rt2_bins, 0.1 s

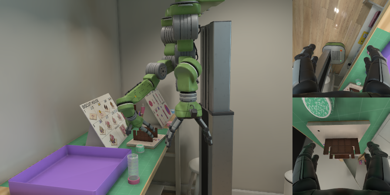R 300 0 79, -28 -59 -75, 91 -42 -1, 126, tips 19 -74 147, 18 74 147, -18 74 147, -18 -73 147. L 132 494 189, 0 0 -100, 100 1 0, 126, tips 18 74 147, 18 -74 147, -18 -74 147, -18 74 147. Base. Camera 309 1351 496, -4 -99 -16, -100 4 -3

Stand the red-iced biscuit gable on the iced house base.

0 129 129 131 128 128 128 0 128 128 128 128 128 128 128 128 128 128 128 128 128 128 128 128 128 128 0 128 128 128 128 128 128 128 128 128 128 128 128 128 128 128
